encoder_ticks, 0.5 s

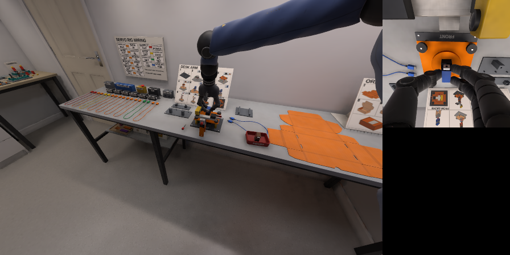R joints 124 21 -118 102 -71 10 97, 830 -69 893, 29 -8 -95, 32 95 1, 15, tips 0 -19 176, 15 18 178, -15 19 178. Torso joints 456. Base. Head 3 38. Camera 142 1 1284, 78 4 -62, 5 -100 0
3459,2284,707,3207,1244,2166,3151,15,0,-19,176,15,18,178,-15,19,178,456,0,0,2048,2081,2482

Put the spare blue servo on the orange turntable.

3458,2284,707,3207,1245,2165,3151,27,0,-27,176,15,25,178,-15,27,178,456,0,0,2048,2081,2482
